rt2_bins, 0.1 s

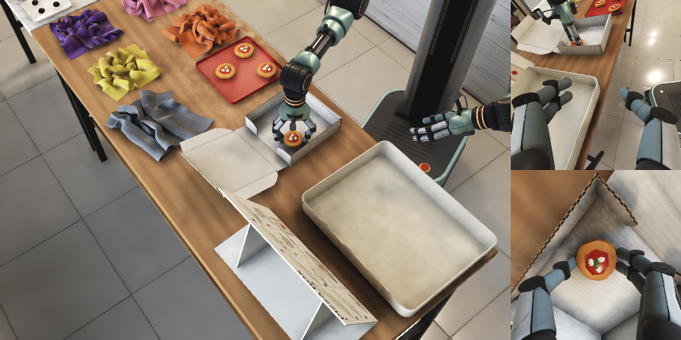R 690 -209 823, 9 5 -99, 49 -87 -1, 56, tips 0 -36 145, 12 37 146, -12 36 146. L 560 119 954, 15 -79 -60, -96 4 -29, 69, tips 0 44 146, 12 -42 146, -12 -43 147. Base. Camera 1581 282 2133, -46 -33 -82, -55 83 -3

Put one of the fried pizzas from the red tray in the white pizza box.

0 128 128 128 128 128 128 134 128 127 128 128 130 128 128 130 128 128 128 128 128 128 128 113 128 128 128 128 128 128 128 128 128 128 128 128
